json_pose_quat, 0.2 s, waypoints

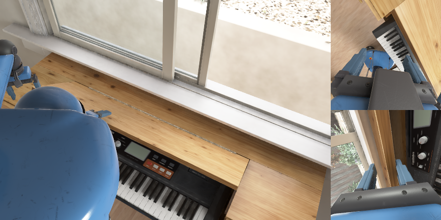R 470 -309 295, 57 -58 -58, -41 41 -81, 49. L 639 -14 360, 0 0 -100, 0 -100 0, 94. Camera -321 -333 1231, 63 -19 -76, -27 -96 1
{"right": {"position": [0.470, -0.309, 0.295], "rotation": [0.173, -0.340, 0.822, -0.423], "gripper": 0.049}, "left": {"position": [0.639, -0.014, 0.360], "rotation": [0.000, -1.000, 0.000, 0.001], "gripper": 0.094}}

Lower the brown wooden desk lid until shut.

{"right": {"position": [0.453, -0.292, 0.253], "rotation": [0.177, -0.338, 0.818, -0.431], "gripper": 0.048}, "left": {"position": [0.638, -0.014, 0.360], "rotation": [0.000, -1.000, 0.000, 0.000]}}
